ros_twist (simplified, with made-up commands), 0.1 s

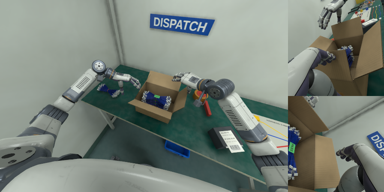R 594 -131 247, 52 11 -85, 46 80 38, 96, tips 11 -17 121, 21 106 124, 4 106 125, -13 107 122, -28 104 102. L 529 178 211, -14 -37 -92, -34 89 -31, 96, tips 15 12 123, 21 -105 124, 4 -106 125, -12 -107 122, -28 -104 102. Base. Camera 124 13 664, 63 12 -77, 19 -98 0

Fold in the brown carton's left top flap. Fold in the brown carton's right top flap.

right_twist: {linear: {x: 0.030, y: 0.154, z: -0.009}, angular: {x: -0.18, y: 0.28, z: 0.25}}
right_gripper: {position: 0.096}
right_thumb: {thumb_x: 0.000, thumb_y: 0.000, thumb_z: 0.000}
right_index: {index_x: 0.000, index_y: 0.000, index_z: 0.000}
right_middle: {middle_x: 0.000, middle_y: 0.000, middle_z: 0.000}
right_ring: {ring_x: 0.000, ring_y: 0.000, ring_z: 0.000}
right_little: {little_x: 0.000, little_y: 0.000, little_z: 0.000}
left_twist: {linear: {x: -0.021, y: -0.098, z: -0.057}, angular: {x: 0.44, y: -0.02, z: -0.10}}
left_gripper: {position: 0.096}
left_thumb: {thumb_x: 0.000, thumb_y: 0.000, thumb_z: 0.000}
left_index: {index_x: 0.000, index_y: 0.000, index_z: 0.000}
left_middle: {middle_x: 0.000, middle_y: 0.000, middle_z: 0.000}
left_ring: {ring_x: 0.000, ring_y: 0.000, ring_z: 0.000}
left_little: {little_x: 0.000, little_y: 0.000, little_z: 0.000}
cmd_vel: {linear: {x: 0.000, y: 0.000}, angular: {z: 0.00}}
